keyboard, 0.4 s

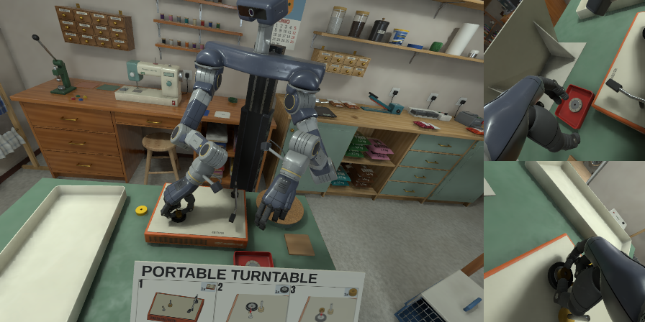R -128 572 484, 0 100 -1, -88 -1 -47, 8, tips 17 31 106, 18 63 108, 6 44 63, -10 41 57, -22 40 52. L 145 483 437, 0 100 0, 53 0 85, 60, tips 15 -9 124, 24 -84 125, 6 -85 125, -10 -40 66, -22 -39 60. Base. Camera 634, 8 56 82, 99 -14 0

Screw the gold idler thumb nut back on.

R> d1 e5 z5 thumb -1 -8 2 index 0 9 2 middle 0 0 1 ring 0 0 2 little 0 0 1
